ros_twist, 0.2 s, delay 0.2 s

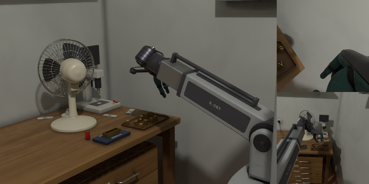R 594 -188 159, -17 -20 -96, 25 -95 16, 12, tips 15 26 122, 15 69 123, 6 37 87, -9 31 79, -18 32 71. Camera -311 1101 557, 62 -75 -24, -78 -63 -3

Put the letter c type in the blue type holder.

twist: {linear: {x: 0.186, y: 0.106, z: -0.113}, angular: {x: 0.01, y: 0.49, z: 0.38}}
gripper: {position: 0.012}
thumb: {thumb_x: 0.000, thumb_y: 0.000, thumb_z: 0.000}
index: {index_x: 0.000, index_y: 0.000, index_z: 0.000}
middle: {middle_x: 0.000, middle_y: 0.000, middle_z: 0.000}
ring: {ring_x: 0.000, ring_y: 0.000, ring_z: 0.000}
little: {little_x: 0.000, little_y: 0.000, little_z: 0.000}
